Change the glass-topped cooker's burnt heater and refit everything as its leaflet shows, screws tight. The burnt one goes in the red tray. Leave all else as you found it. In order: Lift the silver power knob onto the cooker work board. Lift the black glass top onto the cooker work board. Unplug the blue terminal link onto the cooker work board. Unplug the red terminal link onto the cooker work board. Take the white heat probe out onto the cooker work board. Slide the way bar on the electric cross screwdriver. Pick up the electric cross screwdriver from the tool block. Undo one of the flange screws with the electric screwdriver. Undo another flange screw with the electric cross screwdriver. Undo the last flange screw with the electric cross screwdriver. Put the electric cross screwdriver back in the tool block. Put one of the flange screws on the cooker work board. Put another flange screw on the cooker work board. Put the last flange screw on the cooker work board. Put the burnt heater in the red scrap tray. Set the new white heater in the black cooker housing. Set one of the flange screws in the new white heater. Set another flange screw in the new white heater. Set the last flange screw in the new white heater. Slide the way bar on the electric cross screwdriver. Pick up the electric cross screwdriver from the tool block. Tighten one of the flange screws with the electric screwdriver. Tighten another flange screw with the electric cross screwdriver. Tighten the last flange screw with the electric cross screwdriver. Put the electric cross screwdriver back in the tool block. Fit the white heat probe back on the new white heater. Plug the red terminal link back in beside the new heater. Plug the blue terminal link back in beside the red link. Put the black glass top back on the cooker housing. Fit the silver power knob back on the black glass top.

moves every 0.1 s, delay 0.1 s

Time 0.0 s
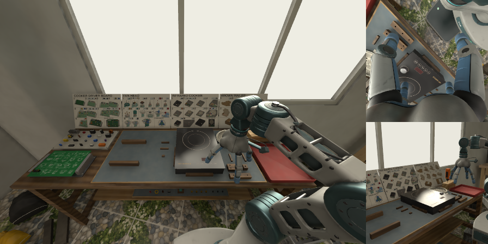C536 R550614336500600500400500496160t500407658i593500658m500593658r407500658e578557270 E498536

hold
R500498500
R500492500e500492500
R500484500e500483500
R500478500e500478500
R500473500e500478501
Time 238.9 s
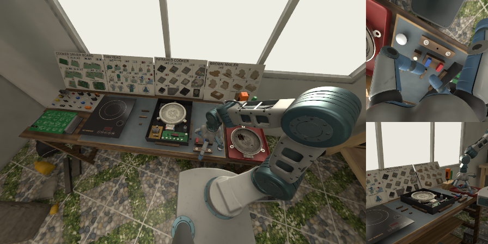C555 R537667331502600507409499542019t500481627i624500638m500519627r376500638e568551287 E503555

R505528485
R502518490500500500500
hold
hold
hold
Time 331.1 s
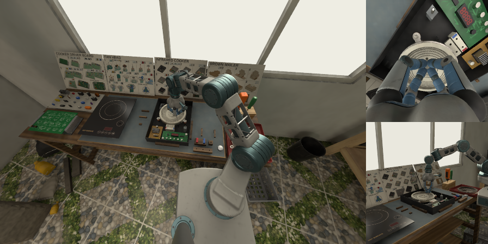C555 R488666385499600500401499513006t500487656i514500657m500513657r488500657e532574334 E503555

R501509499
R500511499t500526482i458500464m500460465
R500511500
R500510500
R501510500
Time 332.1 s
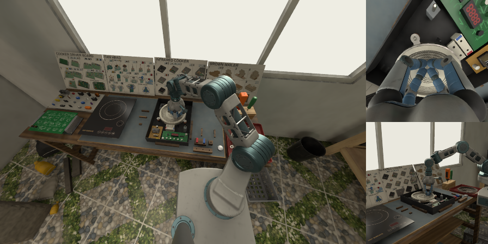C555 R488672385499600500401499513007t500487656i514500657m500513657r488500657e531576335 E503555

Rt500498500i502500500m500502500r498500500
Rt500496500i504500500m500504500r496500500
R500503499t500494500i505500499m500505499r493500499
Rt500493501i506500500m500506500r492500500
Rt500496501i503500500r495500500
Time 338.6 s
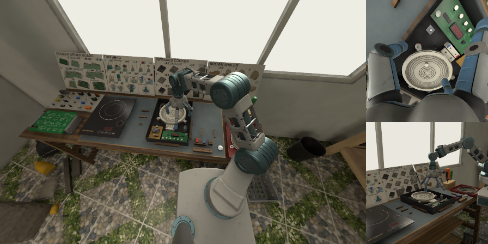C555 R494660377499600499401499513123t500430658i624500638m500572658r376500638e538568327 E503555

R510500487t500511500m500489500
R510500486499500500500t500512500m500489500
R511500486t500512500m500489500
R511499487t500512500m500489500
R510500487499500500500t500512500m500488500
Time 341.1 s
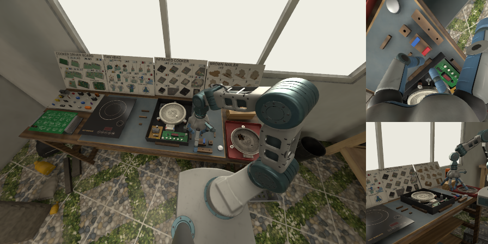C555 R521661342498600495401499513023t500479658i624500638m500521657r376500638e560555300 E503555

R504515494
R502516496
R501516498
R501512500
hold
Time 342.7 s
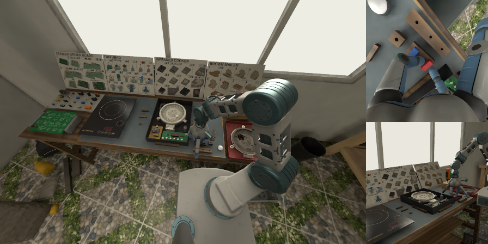C555 R523678339498600494401499513023t500479658i625500638m500521657r376500638e555559306 E503555

hold
Rt500505500m500495500
Rt500505500m500495500
Rt500505500m500495500
Rt500505500m500495500
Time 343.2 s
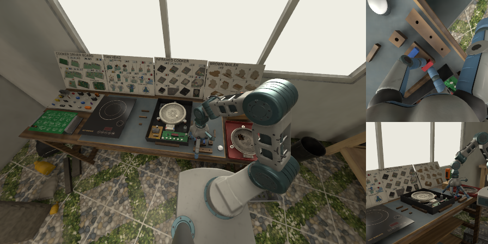C555 R523678339498600494401499513011t500485658i625500638m500516657r376500638e556559306 E503555

Rt500503498i499500501m500496498
R500501500t500507495i495500505m500489493r505500504
Rt500511493i493500506m500483490r507500506
Ri493500506m500482489
Rt500511494i493500505m500483490r507500505
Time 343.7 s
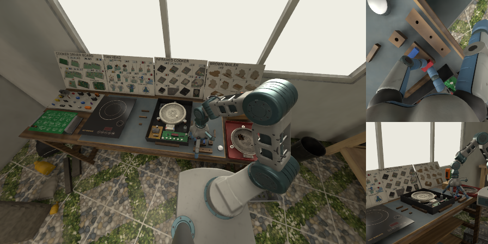C555 R523678339498600494401499513007t500487657i619500643m500514657r381500643e555559306 E503555

Ri493500505r507500505
Ri493500505r507500505
Ri493500505r507500505
Ri493500505r507500505
Ri493500504r507500504
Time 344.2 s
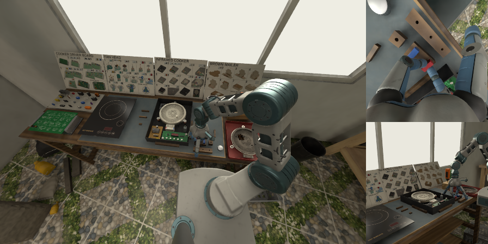C555 R523678339498600494401499513007t500487657i610500649m500514657r390500649e555559306 E503555

R500496500i493500504r507500504
R500490500r507500504
R500482500i495500503r507500504
R500477500
R495472502
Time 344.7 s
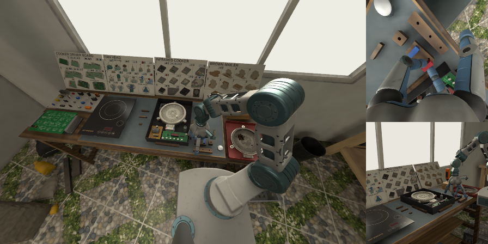C555 R523672339498600494401499513007t500487657i601500655m500514657r401500655e557558304 E503555

R486466507
R474471513
R463485519e481508516
R455497523e472515524
R452501524
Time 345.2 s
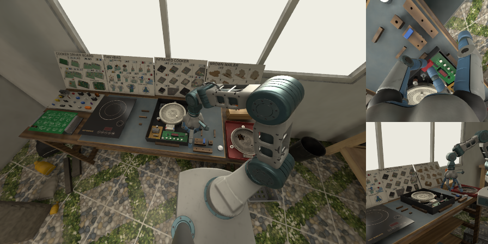C555 R510660345498600494401499513007t500487657i599500655m500514657r402500656e556556304 E503555

R452501525
R453501525
R454502524
R454502523
R459506521
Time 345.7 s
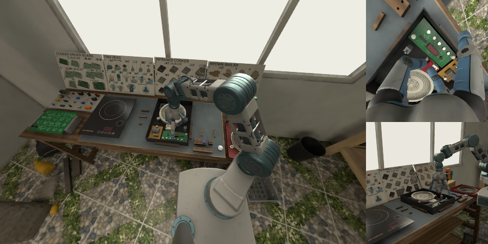C555 R485661358499600493401500513007t500487657i599500656m500514657r402500656e538564319 E503555

R468514516
R480521510
R491522505
R498517501
R501508500
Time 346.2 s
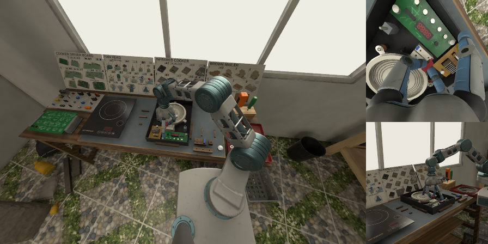C555 R473669365499600494401500513007t500487657i599500656m500514657r402500656e525573328 E503555

hold
hold
hold
R500503500501499501500
R501505499501499502500
R502507499
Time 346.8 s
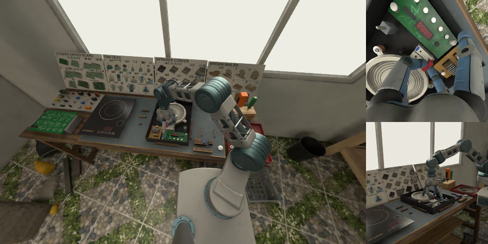C555 R473671365498600495401499513007t500487657i599500656m500514657r402500656e525573328 E503555

R501507500500500501500
R500505500
hold
hold
Rt500508496m500487493
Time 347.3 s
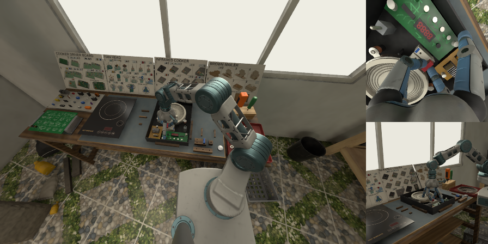C555 R473673364496600495401497512007t500487657i599500655m500514657r402500656e525574328 E503555

Rt500503499m500495498
Rt500499500m500501500
Rt500497500m500503500
Rt500495499m500505499
Rt500493500i512500493m500506500r487500493
Ri514500491m500504500r482500489
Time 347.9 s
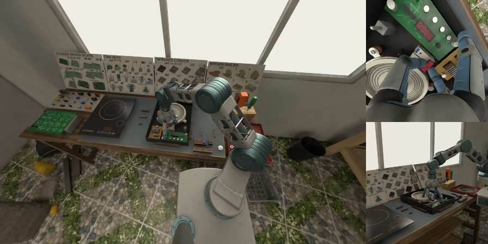C555 R473673364496600495401497512014t500484657i599500655m500517657r402500656e525574328 E503555

Rt500497501i514500491r482500488
Ri512500491r486500490
R500496500i512500491r490500492
R500492500r493500494
R499488500500500499500i506500495e501499498
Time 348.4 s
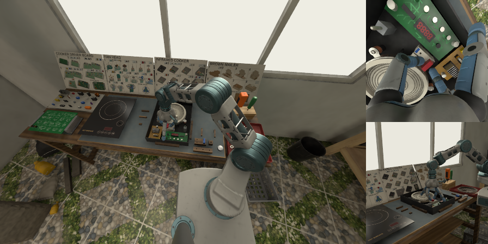C555 R473672364496600495401497512023t500479658i620500642m500521657r379500641e526573328 E503555

R499487500499501497500e500500498
R499491500
Rr499500499
hold
hold
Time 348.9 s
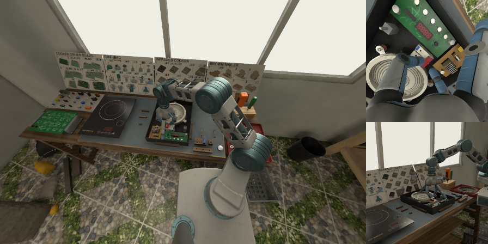C555 R473668364499600494401500513023t500479658i624500638m500521657r376500638e525573327 E503555

Rt500505500m500496501
hold
Rt500506500m500496500
Rt500506500m500494500
Rt500505500m500494500
Rt500502500m500497500
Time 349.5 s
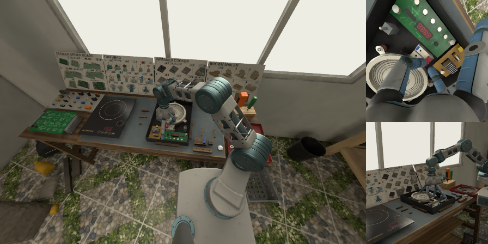C555 R473668364499600494401500513008t500487658i624500638m500514658r376500638e525573327 E503555

Rt500506497i499500501m500492496r501500501
Rt500501500i500500499m500498500r500500499
R500503500
R500508500i501500499r499500499
R500511500
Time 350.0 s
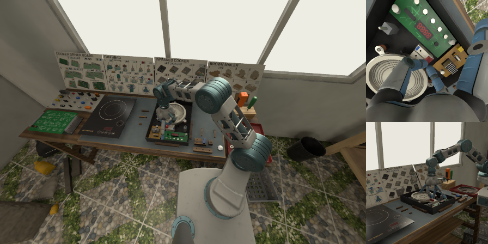C555 R473670364499600494401500513002t500489658i624500638m500511658r376500638e525574328 E503555

R501512500
R501512500
R500513500
R500514500
hold
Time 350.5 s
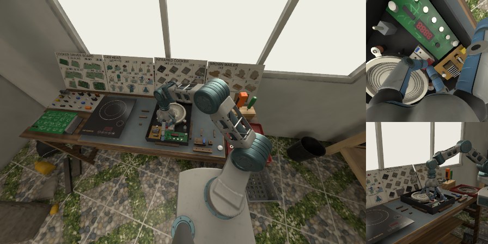C555 R473673365498600494401499513002t500490657i624500638m500511658r376500638e524575329 E503555

R500513500t500498501
hold
Rt500498502
Rt500498502
hold
R500511500t500490502m500507500
R500502500t500485502m500513500
R502490499t500483502m500514500
R509474496500500501500t500490501m500508500
R519465492t500501499m500501500
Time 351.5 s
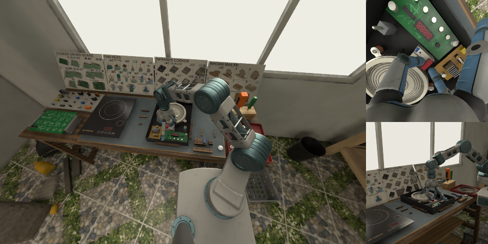C555 R474670364499600494401500513029t500475658i624500638m500522657r376500638e527572326 E503555

R532475486500500502500t500505499
R542489482500500502500m500498500
R547496480500500502500
R548497479500500503500
R547497479500500503500
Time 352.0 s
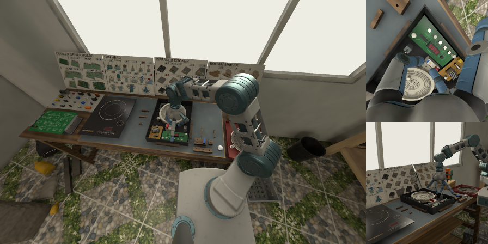C555 R490661357495600495401496513024t500479657i624500638m500522657r376500638e541563317 E503555

R548497479499500502500
R548497480499500502500e535489472
R547498480499500502500e533491471
R548498479500500502500
R546501480500500502500
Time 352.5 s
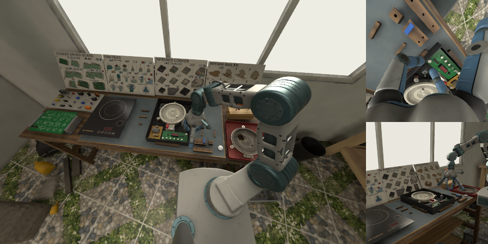C555 R516660346490599495401490513024t500479657i624500638m500522657r376500638e561556302 E503555

R539511483499500502500
R531522487499500502500
R518526493
R507522497
R501513500
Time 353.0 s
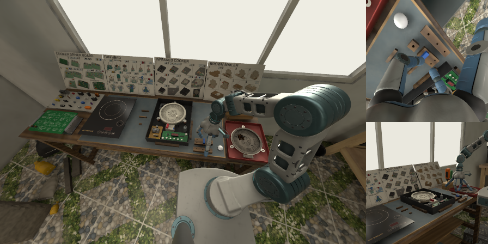C555 R534668338486599495402487513024t500479657i624500638m500522657r376500638e569555296 E503555

hold
R500500500
hold
hold
R500507500
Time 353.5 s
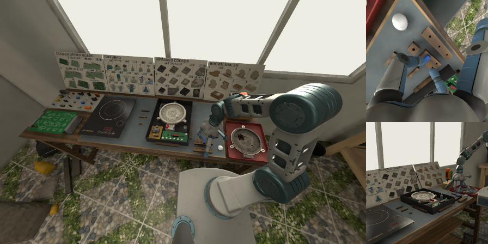C555 R534670338486599495402487513024t500479657i624500638m500522657r376500638e569555297 E503555

R500515500
R501518500
R500515500
R500509499
hold
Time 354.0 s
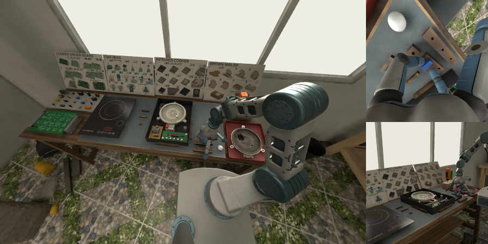C555 R534677337486599495402487513024t500479657i624500638m500522657r376500638e566557301 E503555

hold
Rt500504500m500496500
hold
R500501500t500505500m500496500
Rt500505500m500496500
Rt500505500m500496500
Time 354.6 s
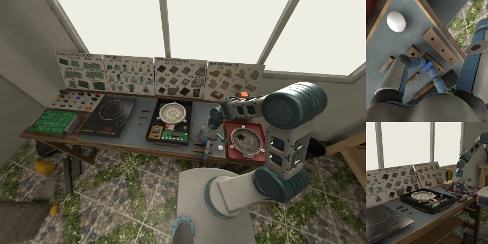C555 R534678337486599495402487513016t500483657i624500638m500518657r376500638e566557301 E503555

Rt500505500m500496500
Rt500501500m500499500
Rt500504497i498500502m500493496r502500502
Rt500508495i493500506m500486492r507500506
Rt500511493m500482489
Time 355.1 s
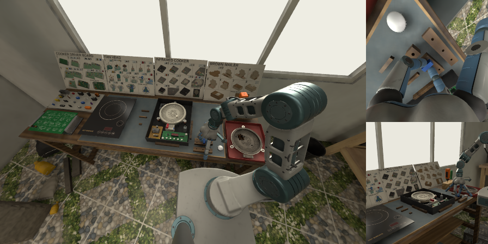C555 R534678337486599495402487513010t500487658i624500638m500516658r376500638e566557301 E503555

Ri493500506m500484491r507500506
Ri493500505r507500505
Ri493500505r507500505
Ri493500505r507500505
Ri493500505r507500505
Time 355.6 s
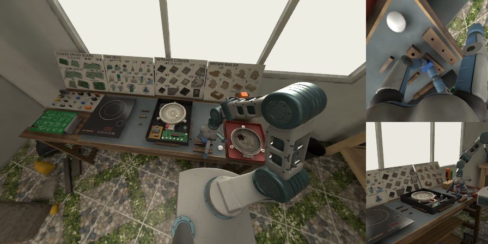C555 R534678337486599495402487513007t500487656i613500647m500514656r387500647e566558301 E503555

Ri493500505r507500505
R500496500t500510495i494500504r507500504
R500489500
R500482500i500500499r502500501
R500476500i501500499r503500501
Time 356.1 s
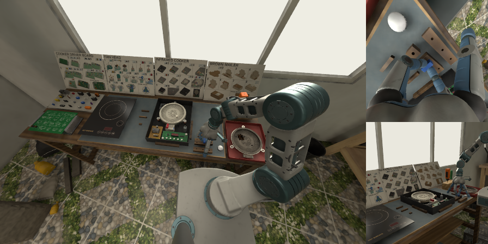C555 R534676337486599495402487513007t500487656i605500653m500514656r396500653e567557300 E503555

R494471503i499500500r503500502
R484466508i495500502r503500502
R472472514r503500501
R460486520i495500502r501500500e483507516
R453497523
